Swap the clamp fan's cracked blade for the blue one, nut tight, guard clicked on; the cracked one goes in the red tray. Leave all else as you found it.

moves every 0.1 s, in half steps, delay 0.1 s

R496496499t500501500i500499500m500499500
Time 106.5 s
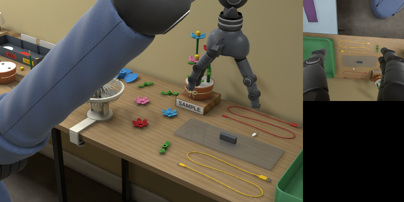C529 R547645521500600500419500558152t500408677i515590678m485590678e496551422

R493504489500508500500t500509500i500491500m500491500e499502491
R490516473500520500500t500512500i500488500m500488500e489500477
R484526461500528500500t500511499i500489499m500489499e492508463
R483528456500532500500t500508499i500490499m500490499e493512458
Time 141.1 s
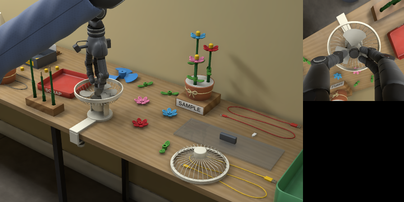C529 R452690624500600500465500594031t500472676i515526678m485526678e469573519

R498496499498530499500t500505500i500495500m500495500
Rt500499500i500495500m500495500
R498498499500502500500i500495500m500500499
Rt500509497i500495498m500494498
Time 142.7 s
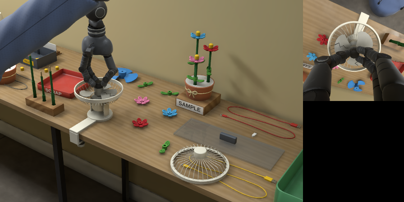C529 R453690624500600500403500523015t500480676i515517677m485517677e466569521

R496492501500400500500
R494492500500400500500
R494492498502400501500
R494492498502400501500
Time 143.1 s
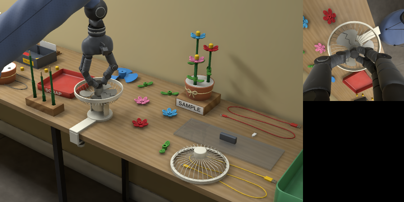C529 R452690625500600500412500453015t500480676i515517677m485517677e463564522

R494492498501400498500e484480505
R494492498501402498500e481478506
R494492498500402500500e484480505
R495492496500400500500e484482503
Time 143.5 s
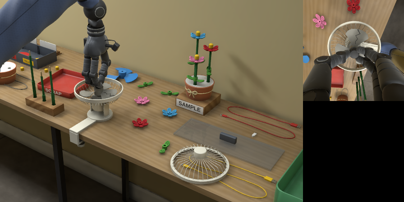C529 R452690625500600500464500407015t500480676i515518677m485517677e459560523

R495492496500400500500e484482503
R495492496500400500500e484484503
R495492496500400500500e484482503
R497492497500400500500e484482505
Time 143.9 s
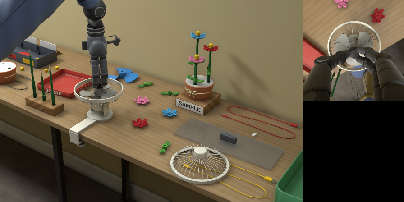C529 R452690625500600500535500406015t500480676i515518677m485517677e456556524

R498490495500400500500e484482505
R498490495500402500500e484482503
R498490495500402500500e484482505
R498492495500402500500e481482506
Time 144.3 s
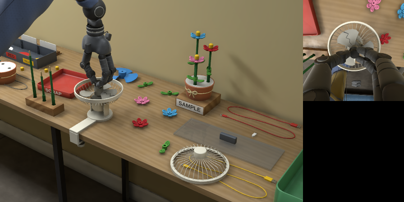C529 R451689624500600500588500452014t500481675i515518677m485517677e451551525

R499496497500400500500t500533482m500473487e482484509
R499498497500412500500
R499498497500448500500
hold
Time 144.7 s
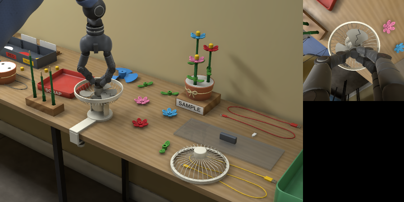C529 R451689624500600500599500515014t500481675i515518677m485517677e447547526

Ri500475489
Rt500528486i500479491m500477489
R498492499t500523489i500483493m500480491
R498480499e518516485
R500468506500502500500e536534481
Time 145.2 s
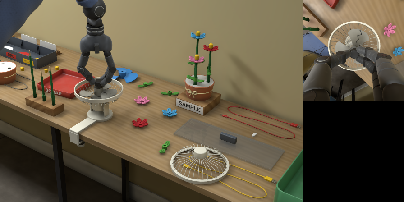C529 R452689624500600500598500518014t500481675i515518677m485518677e447547526

R509468524500512500500e552548497
R517474548500522500500t500526487i500481492m500477490e543538530
R523486569500530500500t500530485i500478491m500474489
R527492581500534500500t500527487i500480492m500476490
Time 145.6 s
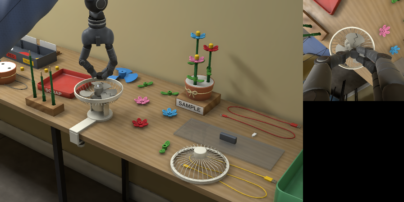C529 R454683629500600500599500510014t500481675i515518677m485518677e454554526

R526496583500536500500t500526487i500481492m500477490
R530498580501538498500t500529485i500478490m500474488
R530498580501538498500t500533483i500475489m500471486
R530502580503536499500t500533482
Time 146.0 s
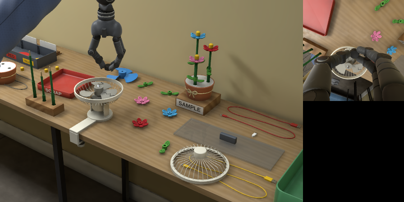C529 R460683646500600499599500484014t500481675i515518677m485518677e456555542

R528512577503536499500
R528526573503536499500
R523546563503536499500
R515564548503536499500
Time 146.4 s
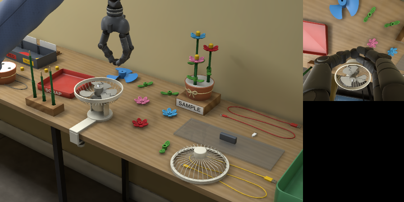C529 R466686663500600499591500459014t500482675i515518677m485518677e456559559

R509578529503532499500
R504584514503524499500
R499588502
R496582499502504501500
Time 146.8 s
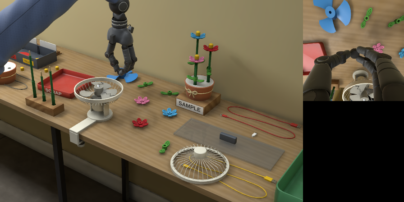C529 R469700671500600499581500441014t500482675i515518677m485518677e462569569

R499568497
R499556497e521540518
R497540497t500532483m500470485e517532512
R496524499t500520491i500484494m500481492e511524510
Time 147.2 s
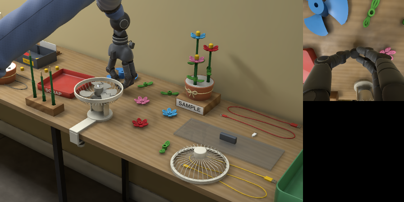C529 R469718671500600500578500438014t500482675i515518677m485518677e466576573

R496510499t500505499i500496499m500495499e508514509
Rt500499500i500501500m500501500e506510506
Rt500498500i500502500m500502500
Rt500498499i500503500m500503500
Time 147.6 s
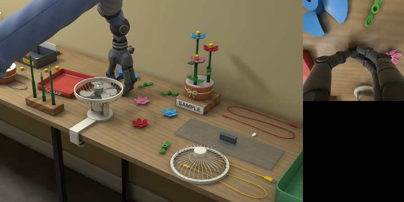C529 R469722671500600500579500438017t500479676i515519678m485520678e467579574

Rt500496500i500506500m500506500
Rt500492500i500509500m500509500
Rt500493501i500507500m500507500
Rm500503500
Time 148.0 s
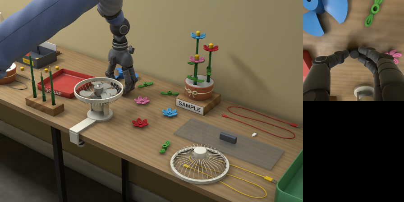C529 R469722671500600500579500438028t500475676i515525678m485525678e467579574

R498490499t500494500i500505500m500505500
R498472499t500492500i500507500m500507500
R499450497
R499428497501502498500
